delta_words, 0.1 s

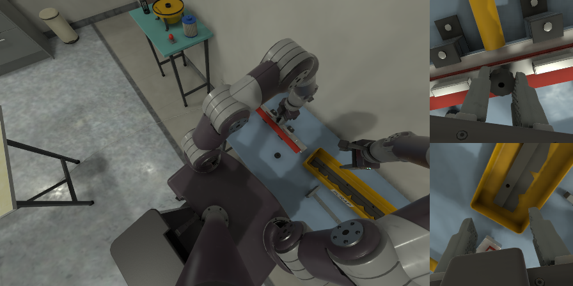R 535 571 164, 16 98 14, -18 17 -97, 65. L 336 641 389, 0 100 0, 16 0 -99, 28. Base. Camera 734, 0 93 38, 100 0 0

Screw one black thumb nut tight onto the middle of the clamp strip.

R right 0 L down 6 close 10
